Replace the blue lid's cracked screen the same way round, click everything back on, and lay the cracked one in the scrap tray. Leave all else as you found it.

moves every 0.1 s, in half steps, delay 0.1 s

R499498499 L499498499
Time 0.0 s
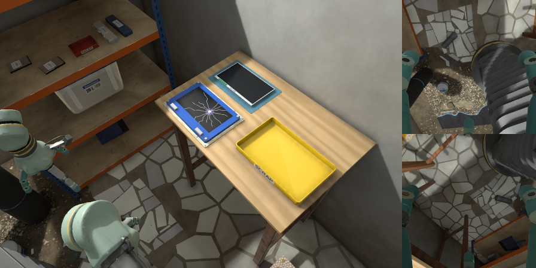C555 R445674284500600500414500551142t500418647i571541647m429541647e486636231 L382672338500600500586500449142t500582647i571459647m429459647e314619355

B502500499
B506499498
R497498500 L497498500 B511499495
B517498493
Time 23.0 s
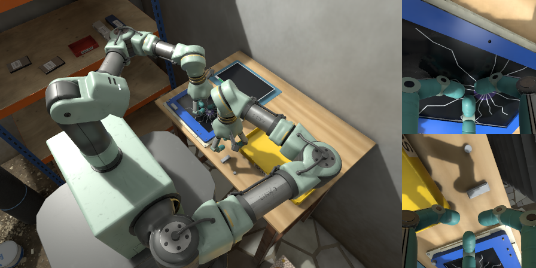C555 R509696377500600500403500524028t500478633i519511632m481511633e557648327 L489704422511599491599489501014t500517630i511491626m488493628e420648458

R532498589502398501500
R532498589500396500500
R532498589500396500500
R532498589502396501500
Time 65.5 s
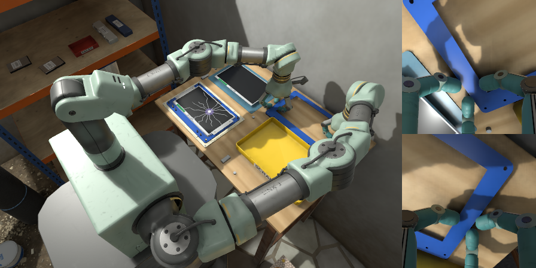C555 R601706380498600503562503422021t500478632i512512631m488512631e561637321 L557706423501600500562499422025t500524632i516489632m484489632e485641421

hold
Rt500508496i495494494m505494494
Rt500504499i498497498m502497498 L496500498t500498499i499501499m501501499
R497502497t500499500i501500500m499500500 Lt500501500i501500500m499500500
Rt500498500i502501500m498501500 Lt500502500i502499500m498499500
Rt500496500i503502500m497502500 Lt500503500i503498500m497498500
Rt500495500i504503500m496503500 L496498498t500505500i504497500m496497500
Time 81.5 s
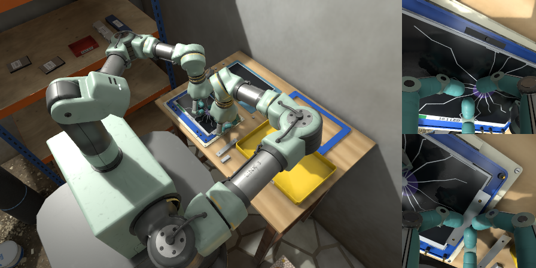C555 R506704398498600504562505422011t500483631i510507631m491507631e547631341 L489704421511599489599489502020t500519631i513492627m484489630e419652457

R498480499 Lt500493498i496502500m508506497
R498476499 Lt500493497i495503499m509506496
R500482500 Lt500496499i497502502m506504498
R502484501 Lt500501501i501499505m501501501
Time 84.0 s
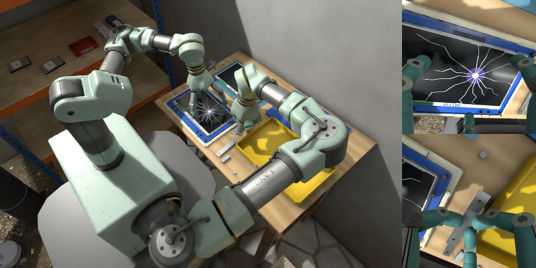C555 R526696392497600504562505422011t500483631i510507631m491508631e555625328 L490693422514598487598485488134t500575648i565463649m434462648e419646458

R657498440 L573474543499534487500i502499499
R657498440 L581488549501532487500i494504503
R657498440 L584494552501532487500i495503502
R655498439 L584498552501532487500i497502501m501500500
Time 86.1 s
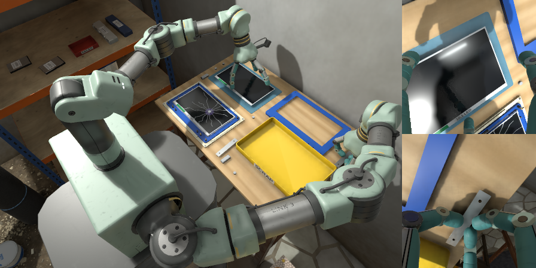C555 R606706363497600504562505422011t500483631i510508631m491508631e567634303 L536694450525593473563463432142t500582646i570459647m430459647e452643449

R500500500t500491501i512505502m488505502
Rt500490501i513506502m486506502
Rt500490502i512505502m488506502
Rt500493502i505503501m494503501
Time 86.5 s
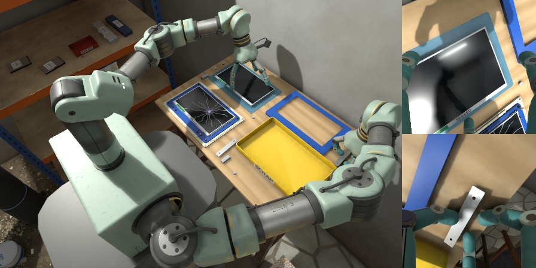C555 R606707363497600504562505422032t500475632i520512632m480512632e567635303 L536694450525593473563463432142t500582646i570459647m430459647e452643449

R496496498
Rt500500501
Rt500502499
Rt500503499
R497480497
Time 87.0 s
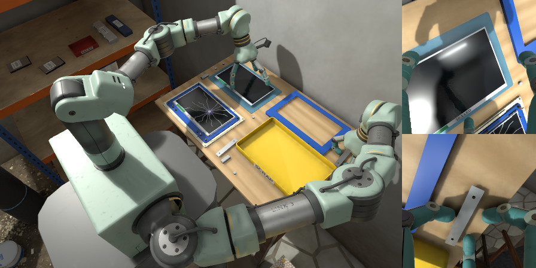C555 R606707363497600504562505422040t500471634i523514633m476514633e567635303 L536694450525593473563463432142t500582646i570459647m430459647e452643449

R497448497
R497432497
R497444497
hold
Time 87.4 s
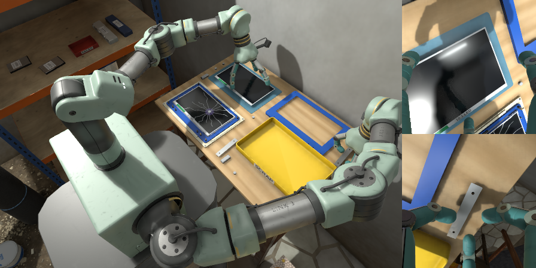C555 R606701363497600504562505422038t500473633i523514633m476514633e567632303 L536694450525593473563463432142t500582646i570459647m430459647e452643449

hold
R498496499
hold
R496492500t500496500i504502500m496502500
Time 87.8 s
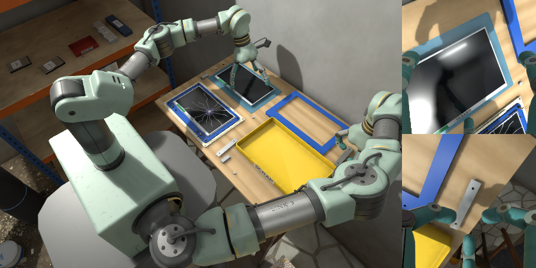C555 R606698363497600504562505422038t500473633i523514633m476514633e567630303 L536694450525593473563463432142t500582646i570459647m430459647e452643449

R488462502502500501500t500492505i511506509m489506509
R475434509506500502500t500484513i517510514m483510514
R438434530507502505500t500474513i522513512m478512512
R397454550508502506500t500473508i523513506m477513506
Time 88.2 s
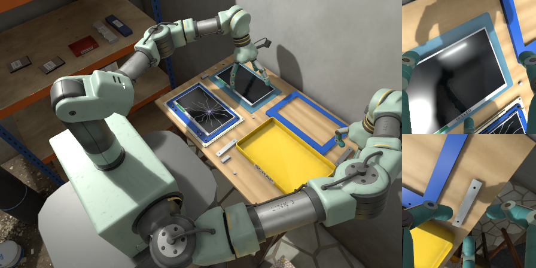C555 R605694363497600505562506422059t500465638i533519641m466519641e567627302 L536694450525593473563463432142t500582646i570459647m430459647e452643449

R366480568508502506500t500473502i524513501m477513501
R352492575508502506500t500472500i524513500m477514500
R349496576508502506500t500482500
R349496578510502508500t500489499
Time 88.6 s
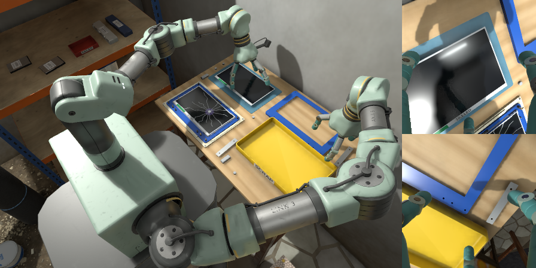C555 R588689372494599509561511421126t500430647i562536647m438536647e566624301 L536694450525593473563463432142t500582646i570459647m430459647e452643449

R349498578510502508500
R349498578510504508500
R349498576510504508500t500499500
R349498576510504508500e481520568
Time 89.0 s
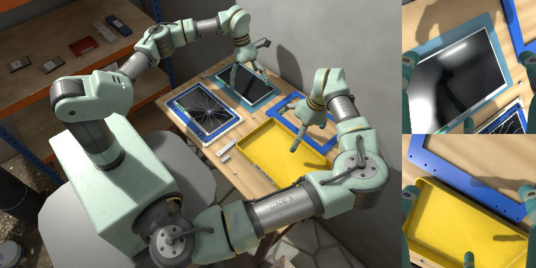C555 R565689385491599514559516421142t500419646i571541647m430541647e565624306 L536694450525593473563463432142t500582646i570459647m430459647e452643449

R349498576508502506500e475522576
R349498576508502506500
R349498576508502506500
R349498576510502508500
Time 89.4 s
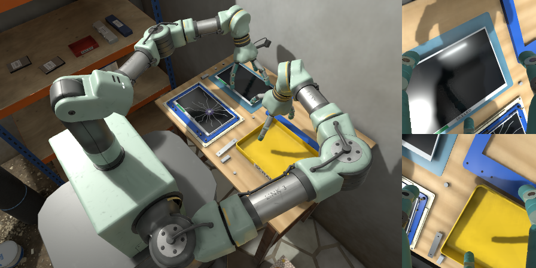C555 R541689397488598518557522421142t500418646i571541647m430541647e561626317 L536694450525593473563463432142t500582646i570459647m430459647e452643449

R349498576510502508500
R349498576510502506500
R349498576510502506500
R351496577510504506500
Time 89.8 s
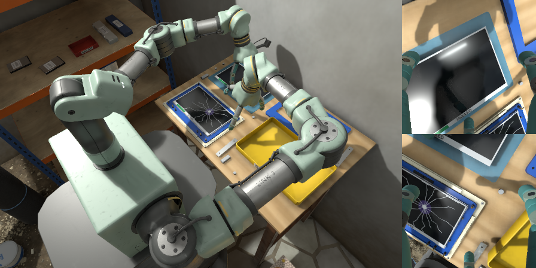C555 R518689410485596523556528422142t500418647i571541647m430541647e554628331 L536694450525593473563463432142t500582646i570459647m430459647e452643449

R351496577510504506500
R355500574510504506500
R374516563508502506500
R400530547508502506500
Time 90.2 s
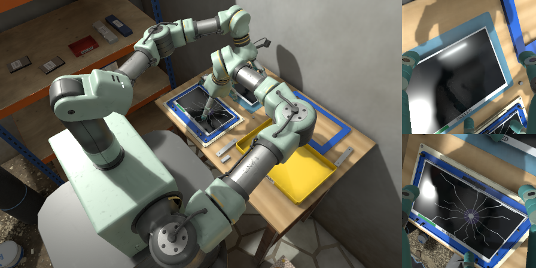C555 R495689423482594528553533422142t500418647i571541647m430541647e542630346 L536694450525593473563463432142t500582646i570459647m430459647e452643449

R438530528
hold
hold
hold
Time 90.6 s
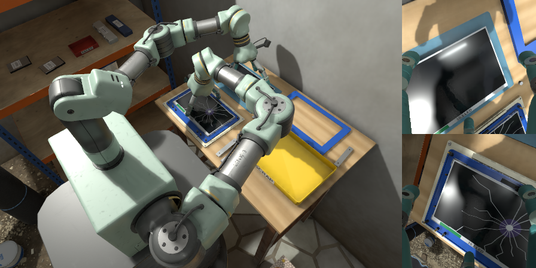C555 R482693429480593531552537423142t500418647i571541647m430541647e534634354 L536694450526593473563463432142t500582646i570459647m430459647e452643449

hold
hold
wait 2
R500496494
hold
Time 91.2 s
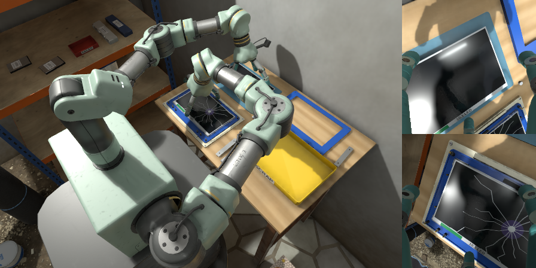C555 R482693430480593531552537423142t500418647i571541647m430541647e534635354 L536694450526593473563463432142t500582646i570459647m430459647e452643449

hold
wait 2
R499504497499500502500 L497504492
R501510498 L496510488
R501514498 L496514488
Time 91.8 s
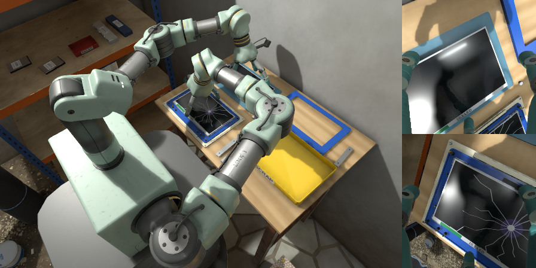C555 R482693429480593531552537423142t500418647i571541647m430541647e534635353 L536694450526593473563463432142t500582646i570459647m430459647e452643449

R501512498 L498512490
R499510497 L498510495
R499506497
hold
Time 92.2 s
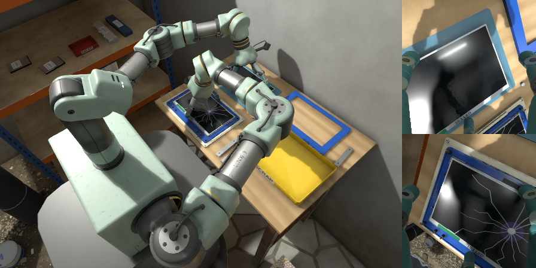C555 R482696429479593531551537423142t500418647i571541647m430541647e534636354 L535696449526593473563463432142t500582646i570459647m430459647e451645449

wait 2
Lm499500500
hold
Ri495498500m504497500
Ri487493504m513492504
Ri482490505m515491504 Lm501500500
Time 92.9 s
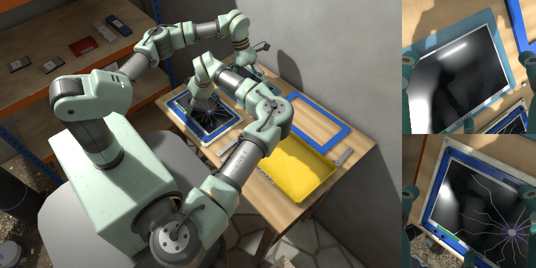C555 R482696429479593531551537423142t500418647i569539647m432539647e534637354 L535697449526593473563463432142t500581646i571460647m429459646e451645449

Ri479489504m520488504
Ri479490503m521489503
Ri479491503m521491503
Ri479493503 L499498497
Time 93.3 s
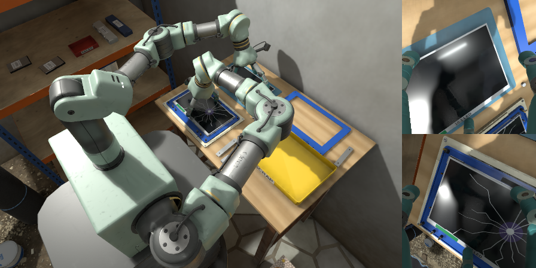C555 R482696429480593531551537422135t500419647i564534649m436534649e534637354 L535697449525593473563463432142t500581646i571459647m429459646e451645449

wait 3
Li494503501m506504501
Li483510505m518511505
Li479511505m520512505
Li479511504m521511504
L500498496498500499500i478509503m522508503
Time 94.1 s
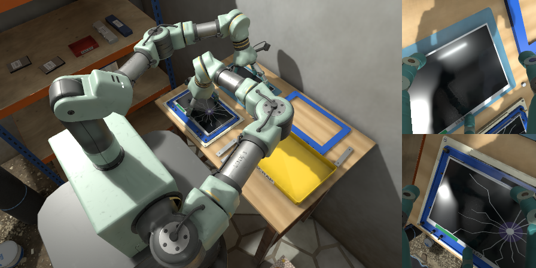C555 R482696429480593531551537422135t500419647i564534649m436534649e534637354 L535697449525593473563463432136t500581646i564465649m436465648e451645449

Li478506503m522505503
Li478504503
hold
hold
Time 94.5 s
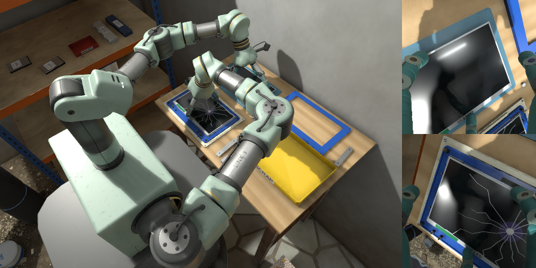C555 R482696429480593531551537422135t500419647i564534649m436534649e534637354 L535697449526593472563462432134t500581646i564468649m436468649e451645449

hold
hold
L496498498
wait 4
R499496497
R500496494 L499496497
R503496493
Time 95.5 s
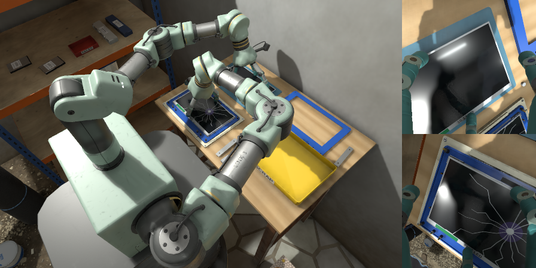C555 R482696429480593531551537422135t500419647i564534649m436534649e534637354 L535697449526593472563462432134t500581646i564468649m436468649e451645449

R503496493
R502494494 L500492496
R502490494 L500490496
R500484496 L500484496
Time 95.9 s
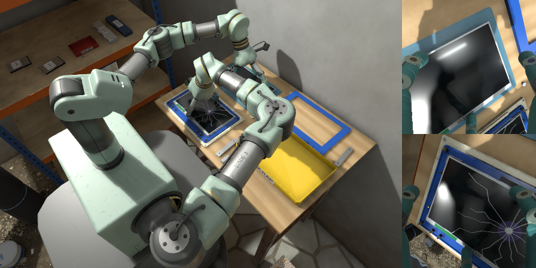C555 R482696428479593531551537423134t500419647i564532649m436532649e535637353 L535697449526593472563462433134t500581646i564468649m436468649e451645449

R500480496 L500480496
R500474496 L498474495
R500470496 L498470495
R500464496 L497464497
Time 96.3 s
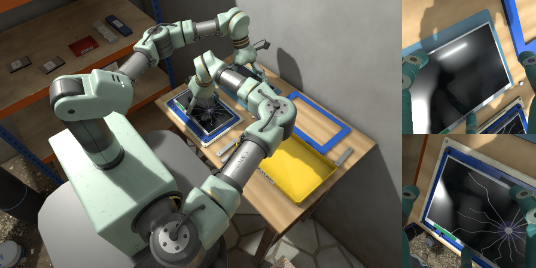C555 R483694428479593531551537423134t500419647i564532649m436531649e536635353 L535695449526592472563462433134t500581646i564468649m436468649e451644449

R499466497 L499464497
R499472497 L499472497
hold
hold
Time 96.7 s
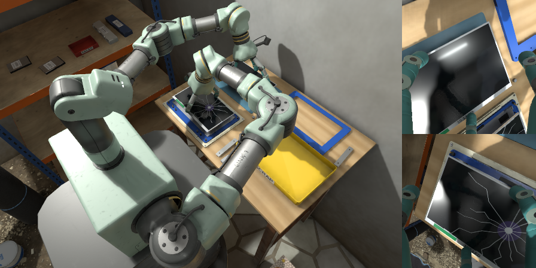C555 R483690428479593531551537423134t500419647i564532649m436531649e535632352 L535690449526592472563462433134t500581646i564468649m436468649e451641449

L499494497
hold
hold
hold
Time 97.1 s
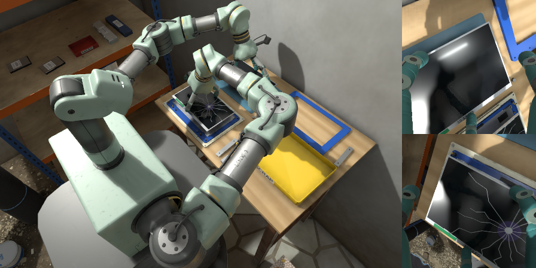C555 R483689428479593531551537423134t500419647i564532649m436531649e535632352 L535689449526592472563462433134t500581646i564468649m436468649e451641449

R526488474
R552478452
R585472425
R603474409498498499500
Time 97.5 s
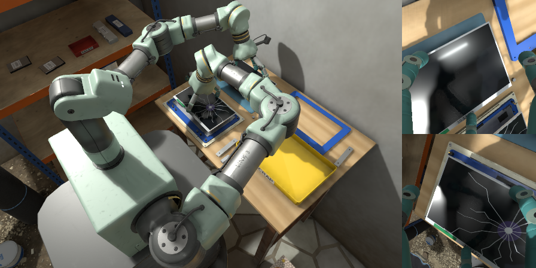C555 R485688426479593531551537423134t500419647i564532649m436531649e538631350 L535689449526592472563462433134t500581646i564468649m436468649e451641449

R617482397
R623490391
R627494386
R630496385
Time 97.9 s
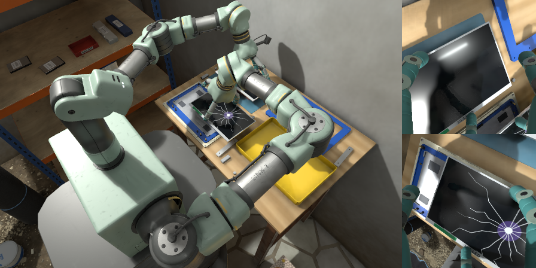C555 R502685412479593531552537423134t500419647i564532649m436531649e552629334 L535689449526592472563462433134t500581646i564468649m436468649e451641449

R630496385496500498500
R630498385 L492496492
R630496385 L466496473
R627498388 L433496448
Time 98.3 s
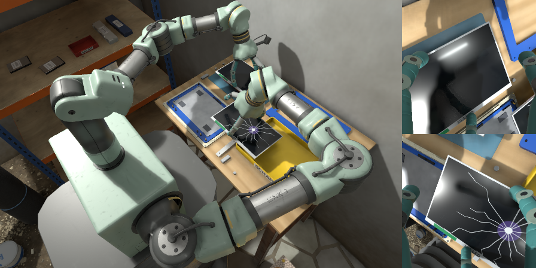C555 R520685396479593530552536423134t500419647i564532649m436531649e564629312 L535689449526592472563462433134t500581646i564468649m436468649e451641449

R614500398 L398496423
R595506412498498499500 L375496405
R579514429 L363498397498500499500e379530530
R565520443 L358496393
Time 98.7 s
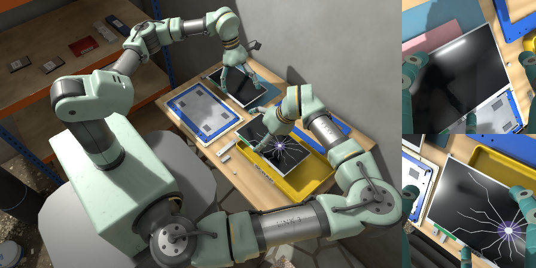C555 R542686378480593529552536423134t500419647i564532649m436531649e569630292 L523689440526593473563462432134t500581646i564468649m436468649e437643455

R544516462 L358498393
L365500398
L391514418497502501500
R500498496 L422526442
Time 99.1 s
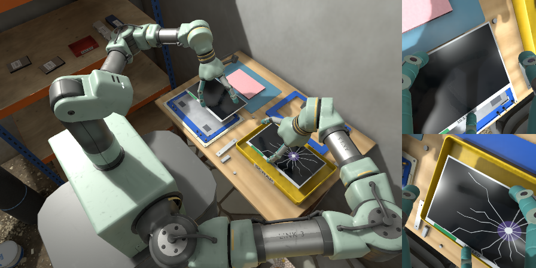C555 R550689371479593529553536423134t500419647i564532649m436531649e570632284 L502689423527592472563461433134t500581646i564468649m436468649e419647458

L457526467
hold
hold
hold
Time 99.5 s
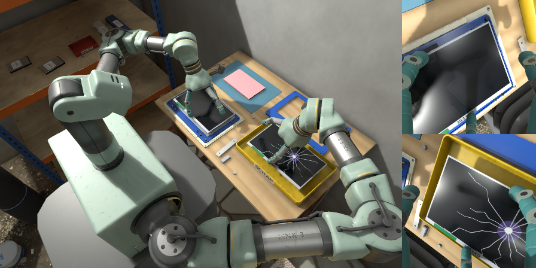C555 R550689370479594529553535423134t500419647i564532649m436531649e570632283 L492693416526592471563461433134t500581646i564468649m436468649e411650458

hold
hold
hold
R498496499 L500498500
R497496501
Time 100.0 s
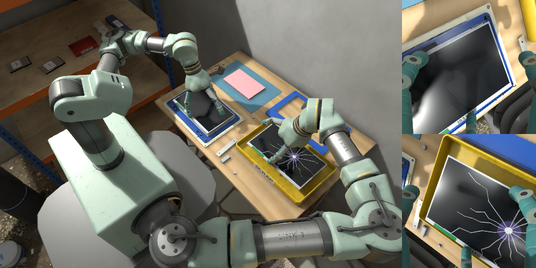C555 R550689370480594529553535423134t500419647i564532649m436531649e570632283 L492693416526592471563461433134t500581646i564468649m436468649e411650458

hold
hold
hold
hold
R498506499 L499498497
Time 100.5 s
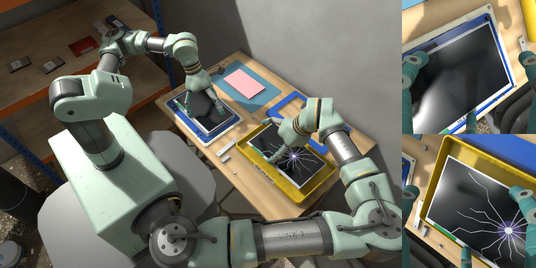C555 R550689371480594529553535423134t500419647i564532649m436531649e570632284 L492694416526592471563461433134t500581646i564468649m436468649e411650458

R497514501498500499500 L499502497
R497526501 L498504499
R497532501 L498504499
R498534499 L498504499
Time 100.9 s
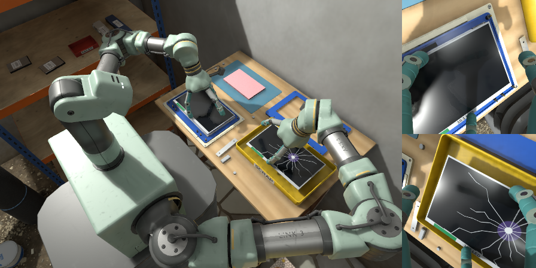C555 R550691371480594528553535422134t500419647i564532649m436531649e570633284 L492694416526592471563461433134t500581646i564468649m436468649e411650458

R499532497 L499504497
R499526497 L499504497502500501500
R499518497 L499504497
R499510497 L499504497504500502500
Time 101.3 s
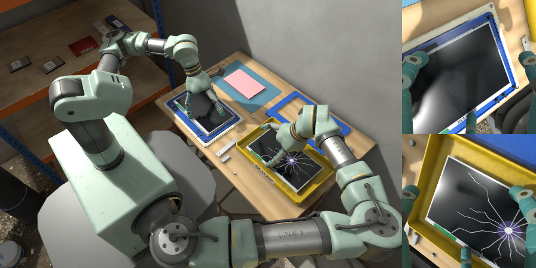C555 R550697371480594528553534422134t500419647i564532649m436531649e570636285 L492696416526592471563461433134t500581646i564468649m436468649e411651458

R499506497 L499504497
hold
R499500497
hold
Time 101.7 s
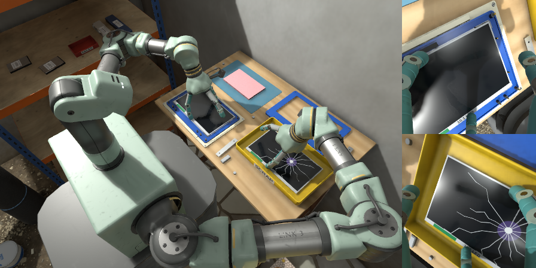C555 R550698371480594528553534422133t500419647i564532649m436531649e570637285 L492697416526593472563462432134t500581646i564468649m436468649e412651458

hold
R498500499t500505501i500505499m500506499 L499498497t500495501i500495499m500495499
Rt500513503i490500502m511500502 Lt500489502i492499501m508500501
R498496499t500521504i478492503m522493503 L499496497t500482503i483505502m518505502
R499492497t500499499i502506498m497505498 L498492499t500500499i502494498m497494498
R499482497i503507497m497507497 L498486499t500506498i503493497m496493497
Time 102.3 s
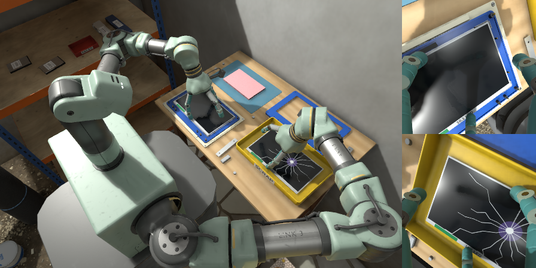C555 R550698371480594528553534422126t500431649i564533649m436533649e570637285 L492697416526593472563462432128t500571648i565467648m436467648e412651458

R499466497i504508497m496508497 L498476499i503492497m496492497
R499452497i503504498 L499468497i502497498
R498440499i501501500m499500500 L499460497i501500500m499500500
R498444499i499499500 L499464497i500502501m501502501
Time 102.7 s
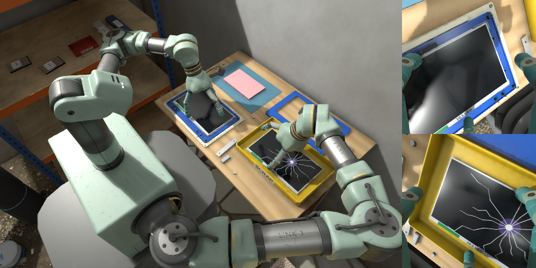C555 R550695371480594528553534422139t500423647i567539646m433539646e570635285 L492694416526593472563462432139t500577647i567460646m433460646e412650458

R498460499 L499474497m501502501
hold
hold
hold
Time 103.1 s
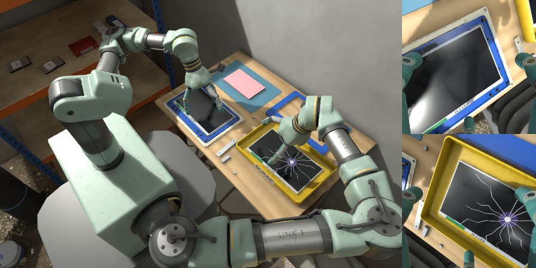C555 R550688371480594528553534422138t500423647i566538646m433539647e569631285 L492690416526593472563462432138t500577646i567462647m433461646e412647458

hold
R538500492495500496500t500508500i492496500m507496500 L510498472505500504500t500492500i493504500m508504500
R579502487490498492500t500512500i489494500m510494500 L521500444510502508500t500488500i489506500m511506500
R627506481486496488500i490494500m510494500 L536502409516504513500t500489500m510506500
R653508477483496484500t500507500i490494500m510495500 L546502389521506517500t500493500i490505500m510506500
